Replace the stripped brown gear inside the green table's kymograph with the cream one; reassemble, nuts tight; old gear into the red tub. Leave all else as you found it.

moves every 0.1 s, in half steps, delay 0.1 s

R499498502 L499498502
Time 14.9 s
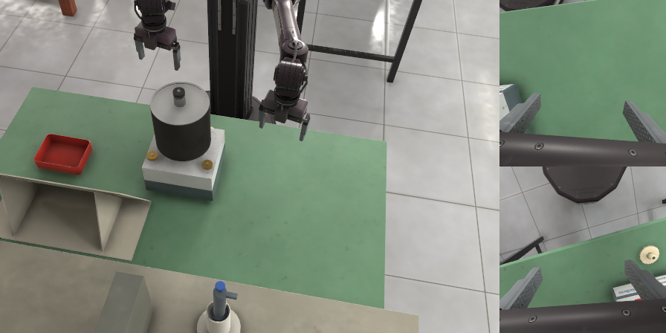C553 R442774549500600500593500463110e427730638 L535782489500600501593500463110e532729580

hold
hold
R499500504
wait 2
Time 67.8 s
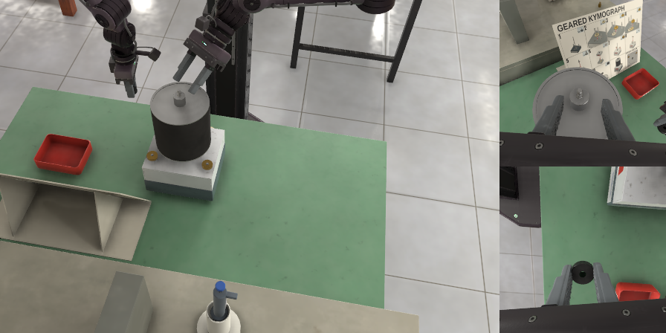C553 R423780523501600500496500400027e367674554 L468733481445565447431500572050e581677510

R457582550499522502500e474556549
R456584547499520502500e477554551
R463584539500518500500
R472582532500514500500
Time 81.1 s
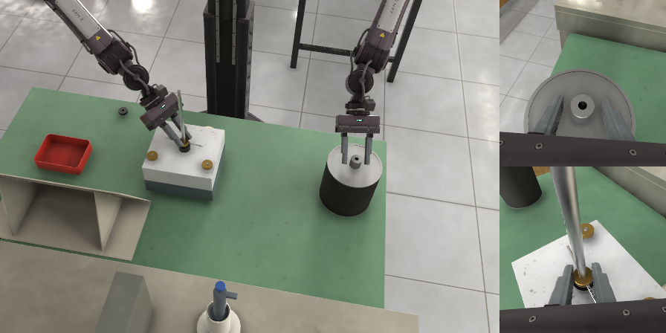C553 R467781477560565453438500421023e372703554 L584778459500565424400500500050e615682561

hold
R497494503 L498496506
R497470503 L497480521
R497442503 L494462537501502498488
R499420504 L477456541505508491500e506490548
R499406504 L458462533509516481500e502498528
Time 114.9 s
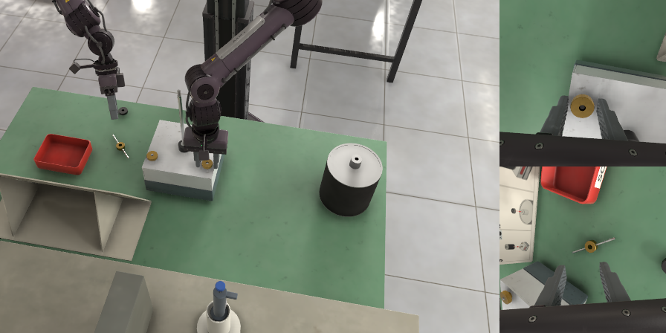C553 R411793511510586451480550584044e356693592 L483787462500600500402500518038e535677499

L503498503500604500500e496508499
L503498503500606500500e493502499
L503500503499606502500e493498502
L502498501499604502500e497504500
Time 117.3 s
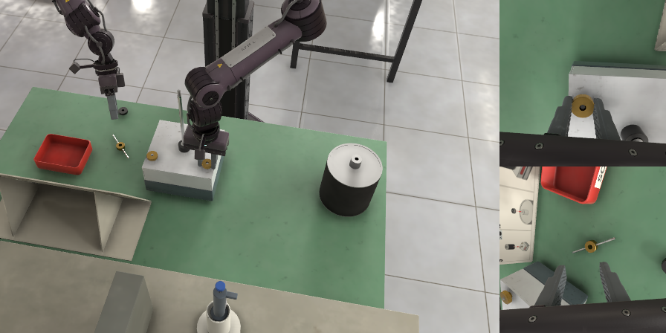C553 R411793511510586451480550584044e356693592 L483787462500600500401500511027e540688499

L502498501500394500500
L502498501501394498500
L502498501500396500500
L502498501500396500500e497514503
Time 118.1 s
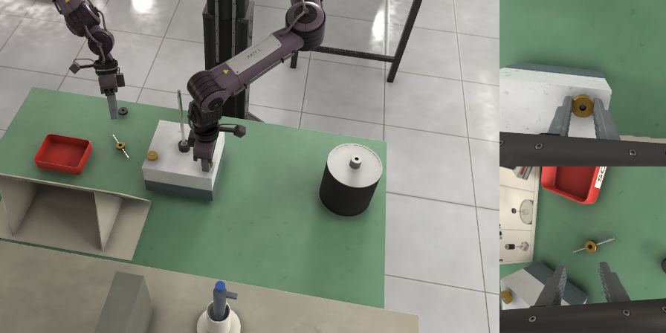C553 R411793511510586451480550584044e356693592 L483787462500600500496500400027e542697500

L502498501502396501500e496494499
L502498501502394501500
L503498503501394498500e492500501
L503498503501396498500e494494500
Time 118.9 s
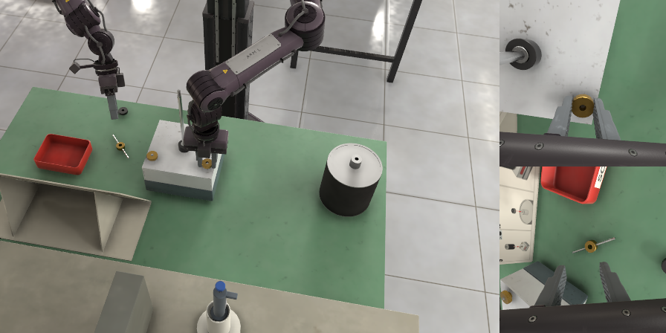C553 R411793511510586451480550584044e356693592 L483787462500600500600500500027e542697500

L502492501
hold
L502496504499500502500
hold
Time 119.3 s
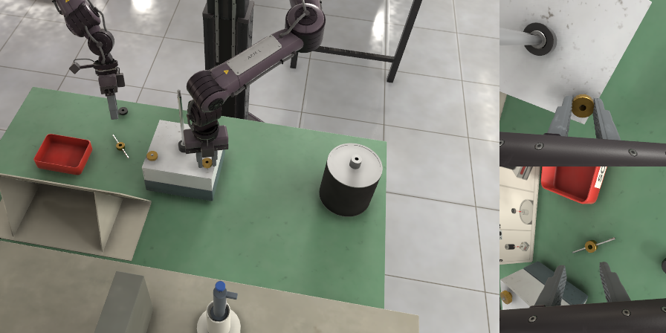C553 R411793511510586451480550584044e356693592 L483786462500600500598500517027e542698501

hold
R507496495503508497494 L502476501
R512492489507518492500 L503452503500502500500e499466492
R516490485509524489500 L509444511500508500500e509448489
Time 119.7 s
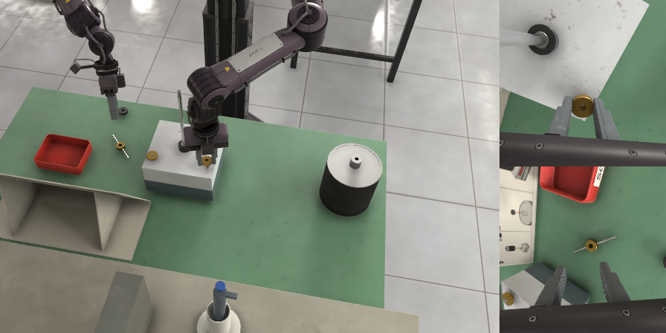C553 R412792509509587452487549586042e357694590 L483781462500600499599500517027e543695500

R517488483509528487500 L517452523500516500500e522448493
R519486482510530485500 L526474534500524500500e530458497
R520488480512532486500 L531496543503532500500e533472502
R520488480510532488500 L532506546502536501500e534488503
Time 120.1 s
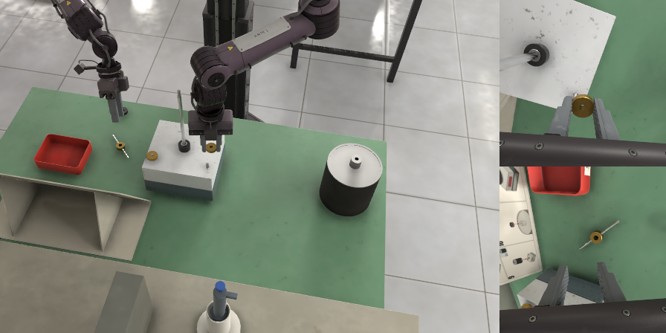C553 R415790505509590456509543590038e357696585 L487775467500600499600500503027e549686499

R520488480510532488500 L530508545500536500500
R520488480510532488500 L532508546500536500500
R519488482512532489500 L530508545500536500500
R519488482512532489500 L530510545500536500500
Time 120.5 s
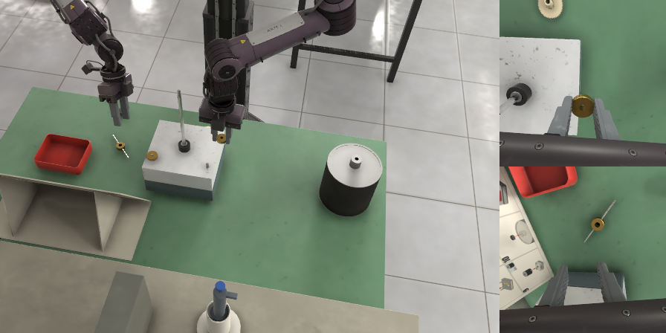C553 R419788501507592462535533587038e360699577 L493777477500600500597500474027e558685501

R518488479509532489500 L527512545500534500500
R520488480509532489500 L526514544500534500500
R519488482511532491500 L524516542500536500500
R519488482511534491500 L520518541500536500500e516498506
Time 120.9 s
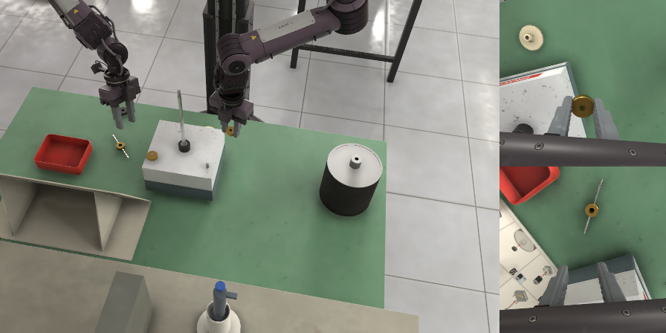C553 R423785495506595468561521576038e365702566 L500781487500600500584500446027e567686503

R519488482509534492500 L518520540500534500500
R517488480509532492500 L517524541500534500500
R519488482509532492500 L516528543500536500500
R520486480509534492500 L513528540500536500500
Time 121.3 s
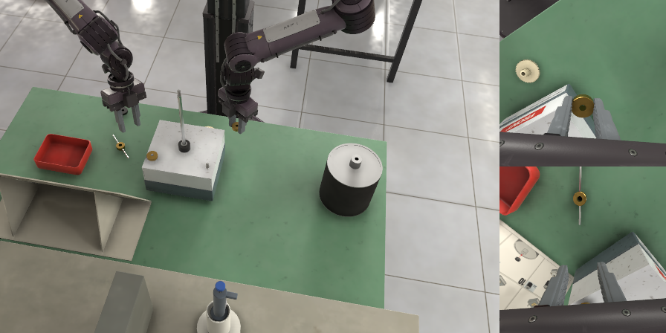C553 R427783491505596473578513561038e368703560 L503786495500600500569500427027e569686504

R517488480511534494500 L511530539500536500500
R517488480510534495500e527488457 L510534538500534500500
R519488482510534495500e525476456 L510536538500534500500
R519486482510534495500e530480457 L507536538500536503500
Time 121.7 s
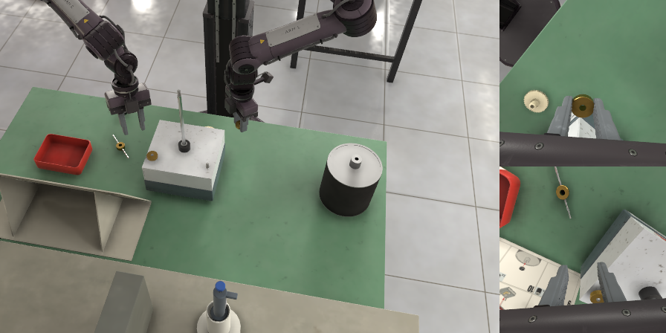C553 R430780486504598479592504539038e374703552 L506793503500600500546500411027e571689505

R517488483510534495500e528480461 L507534538499536502500
R519488482508534497500e530480462 L508536539500534500500
R517488480508534497500e533478462 L506540539500534500500
R517488480508534497500e530472465 L505550534500532500500
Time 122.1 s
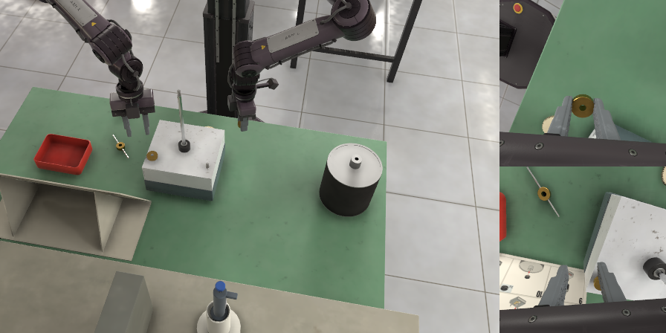C553 R434778481503599485599499514038e379698543 L507802511500600500520500402027e571692506

R517486480507534498500e532472467 L505558531500528500500
R519486482507534498500e536480468 L504556520499518502500
R519486482508534497500e538478469 L503546508499508502500
R517488483508534499500e540474469 L500532503e493524505
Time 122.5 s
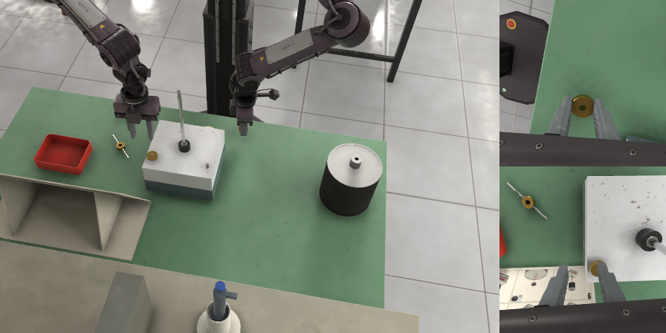C553 R438776477502600491599497486038e386693536 L509814516500600500502500400027e568699506

R516488482508534499500e542474470 L500520503
R516490482508534499500e546482471 L500508503
R516496482507534501500e546486474 L499502502
R515512486504530501500e544496477
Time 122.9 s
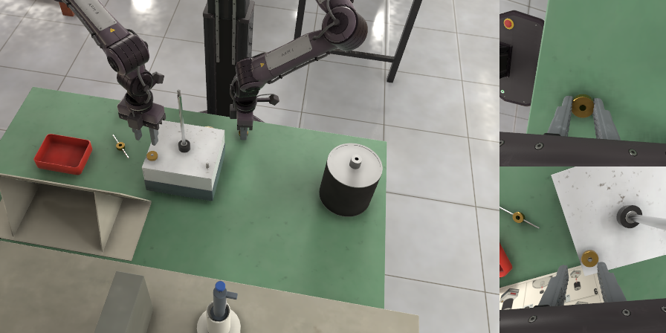C553 R442774471501600498590499457038e397687528 L509818516500600500502500400027e567702507

R513524488504524501500e543514484
R505530494503514500500e529520491
R502530501
R499516504 L500498503
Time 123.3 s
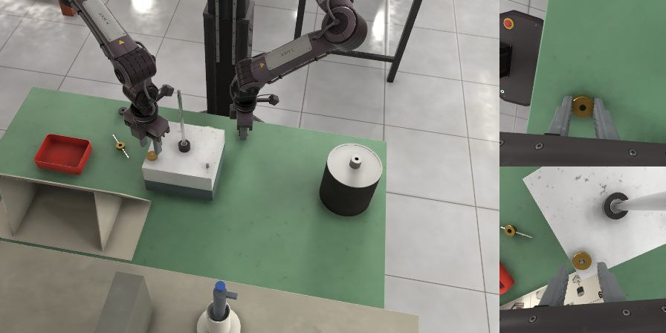C553 R444779469500600501585500447038e402689526 L508818516499600500502500400027e567702507

hold
hold
R499498502
hold
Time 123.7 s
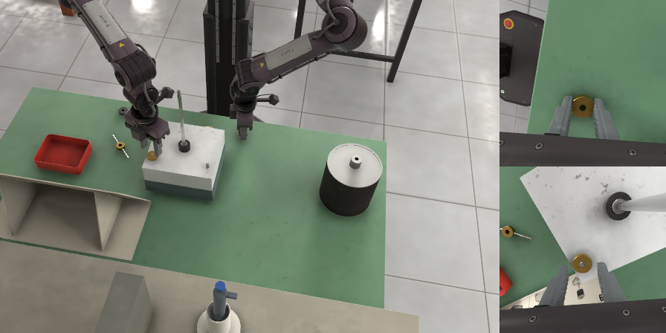C553 R444781469500600500585500447038e402690526 L509818516499600500502500400027e567702507

hold
hold
R499498504 L499498502
R498498506 L496498502
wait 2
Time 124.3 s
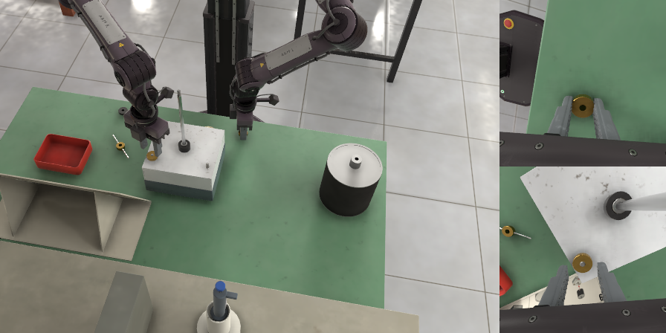C553 R444781469500600500585500447038e402690526 L508818516499600500502500400027e567702507

hold
hold
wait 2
R500518503
R500534500
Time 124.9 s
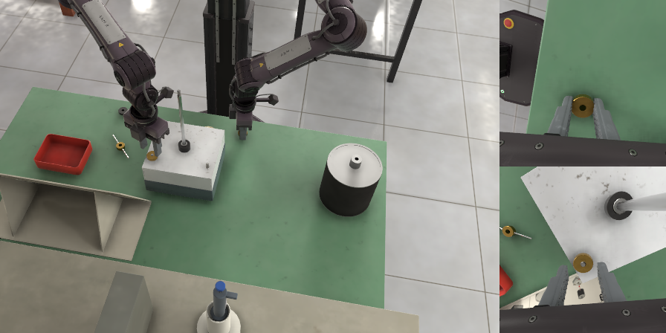C553 R444781469500600500585500447038e402690526 L508818516499600500502500400027e566702507

R500534500
R500526503
R499512504
hold
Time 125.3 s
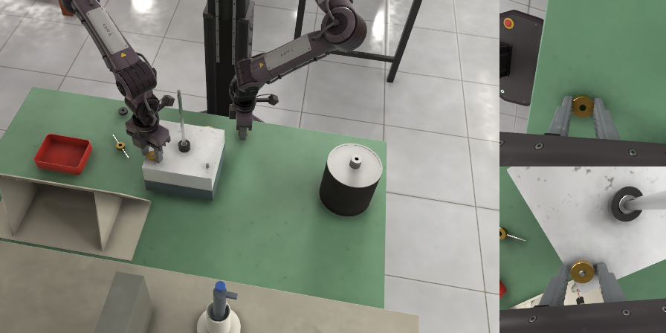C553 R444788469500600500585500447038e404694526 L508818516499600500502500400027e566702507

R500498503
R500498503500500500478 L500500503500500500511
hold
hold
hold
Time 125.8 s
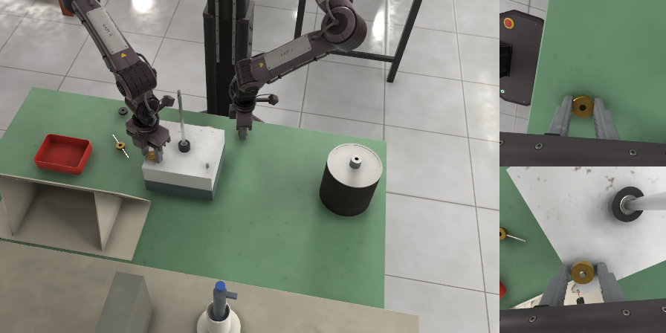C553 R444788469500600500585500447038e404694526 L508818516499600500502500400027e567702507

hold
hold
hold
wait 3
R500498503500454500500 L499476502
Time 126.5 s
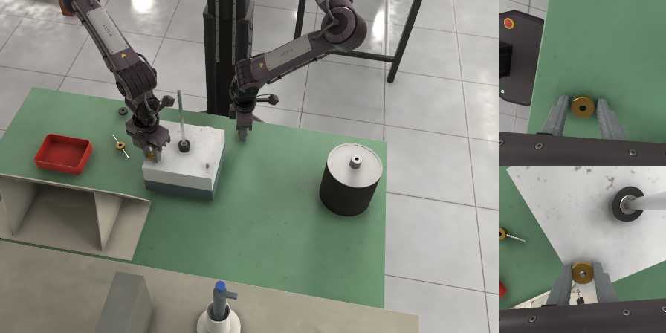C553 R444788469500600500585500447027e404694526 L508818516499600500502500400038e567702507

R500498503500406500500 L500454500497504500500
R500498503500394500500e512474492 L500448500495516503500
R500498503500394500500 L499452502493526505500
R500498503500392500500 L497460500492530506500
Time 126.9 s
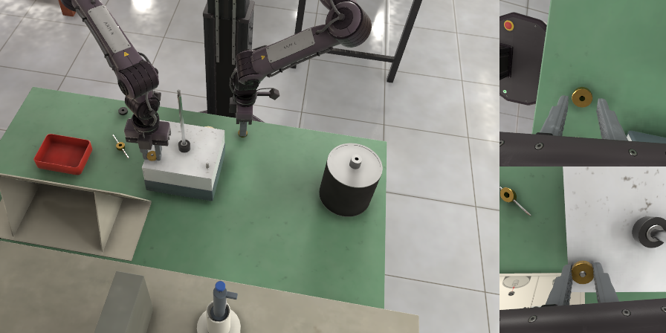C553 R444788469500600500600500500027e405690525 L508811516498600498496498400038e569698507

R500498503500392500500e514476493 L497468497491532508500
R500498503500392500500 L497474500489532506500
R500498503500392500500e518472492 L500476500488532505500
R500498503500394500500 L498476499488532505500
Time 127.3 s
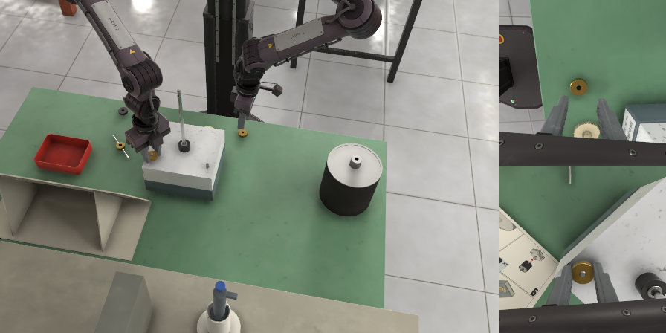C553 R444788469500600500567500574027e406685524 L507803516492599492473490404038e574693508

R500498503500394500500 L496476499488530505500e528498516
R500498503500392500500 L497476500489530504500
R500498503500392500500e510496498 L499476502489530504500
R500498503501394498500e503508497 L497478500489528504500
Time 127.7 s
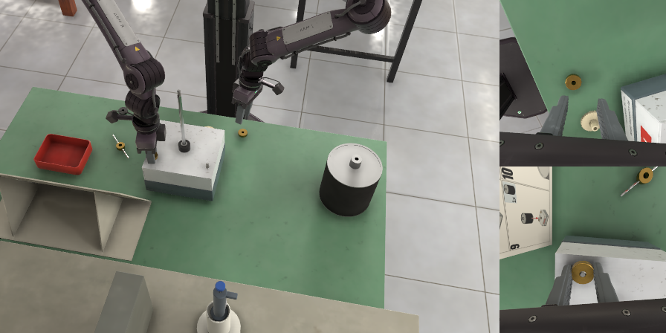C553 R444788469500600500490500600027e409678523 L507798515486598486451481415038e580690511

R500498503501394498500e507506498 L498482499489522504500e520496517
R500498503500392500500e507504498 L499486502492516501500e522506514
R500498503500392500500e504506498 L499490502494510500500e512508510
R500498503500392500500e504504498 Le506504505
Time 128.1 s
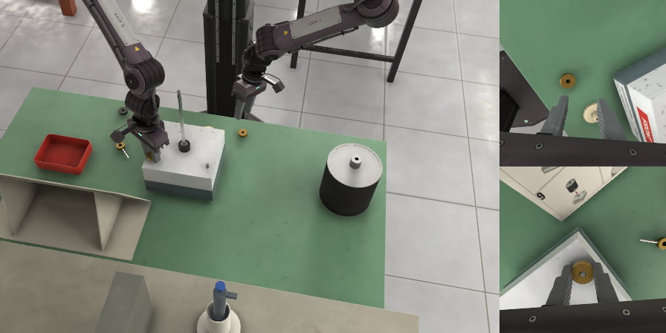C553 R444788469500600500420500560027e409678523 L507794515481597482437474427038e585689514

R500498503500392500500e505502497
R500498503500394500500e505502497
R500498503500394500500e506506500
R500498503500392500500e503506497
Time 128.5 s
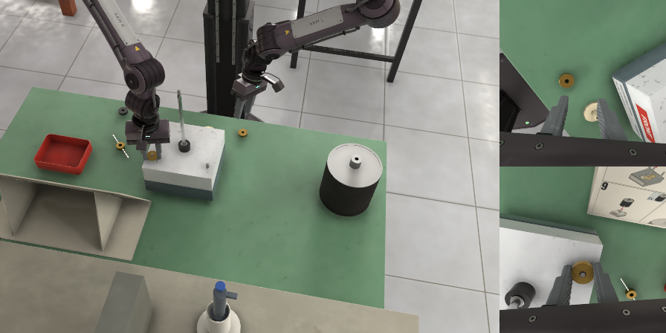C553 R444788469500600500404500471027e409678523 L507793515481596481436473428038e586690515

R500498503500392500500e505502497
R500498503501392498500e508498497
R500498503501392498500e505504497
R500498503500394500500e503504497
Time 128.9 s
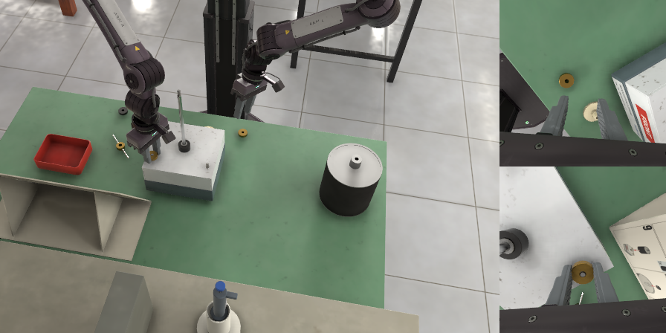C553 R444788469500600500448500414027e409678523 L507793515481596481436473428038e586690515

R500498503500402500511e506506500
R500498503500438500500
hold
hold
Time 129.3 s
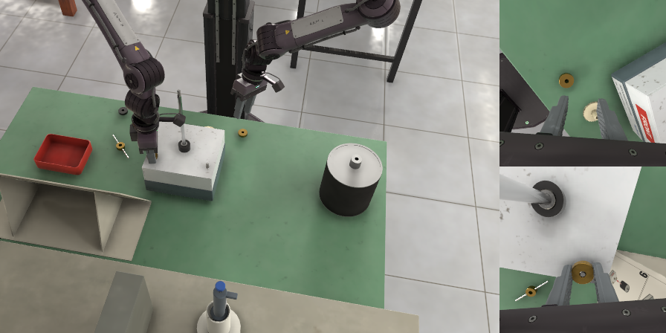C553 R444788469500600500513500401032e409678523 L507793515481596481436473428038e586690515

hold
R497500503500500500500
hold
hold
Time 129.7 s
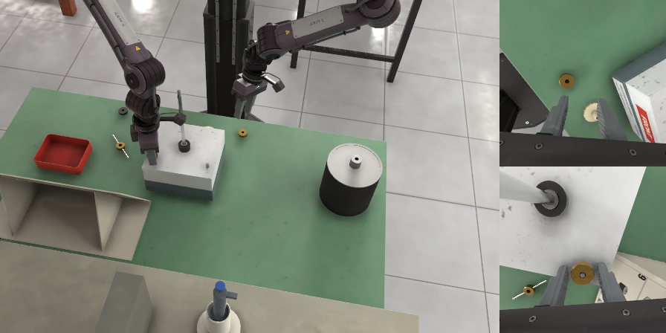C553 R444788469500600500514500401038e409678523 L507793515481596481436473428038e586690515

hold
R497498503500546500500
R497498503500592500500
R497498503500606500500
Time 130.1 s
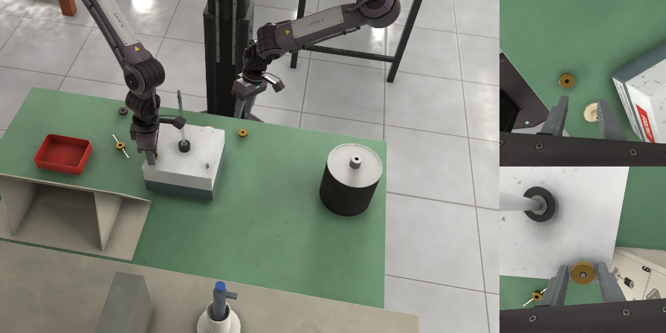C553 R444788469500600500480500402038e408681523 L507793515481596481436473428038e586690515

R499498502500608500500
R499500502500608500500
R497500503500608500500
R499498504500608500500
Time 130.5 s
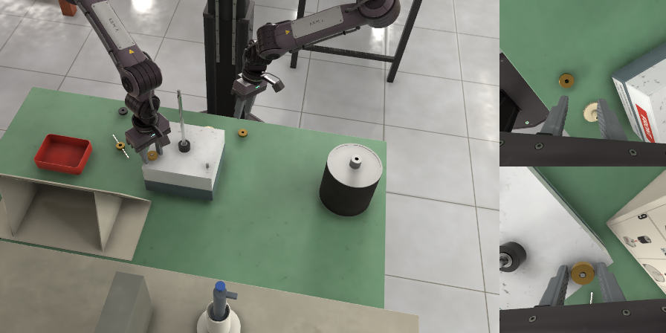C553 R444788469500600500419500441038e406686524 L507793515481596481436473428038e586690515

R497498503500606500500
R497498503500606500500
R500500503500608500500
R500500503500608500500
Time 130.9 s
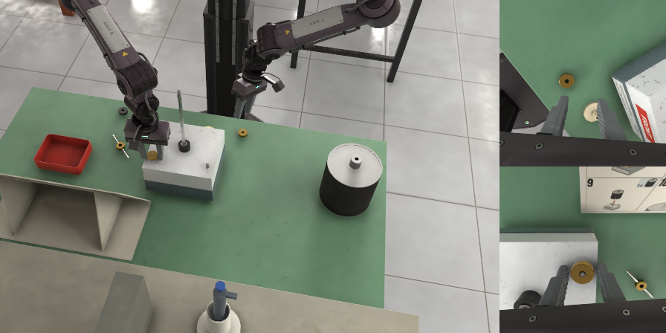C553 R444788469500600500402500520038e404692526 L507793515481596481436473428038e586690515

R497498503502606501500
R497498503502606501500
R500498503500608500500e507510498
R500498503499608502500
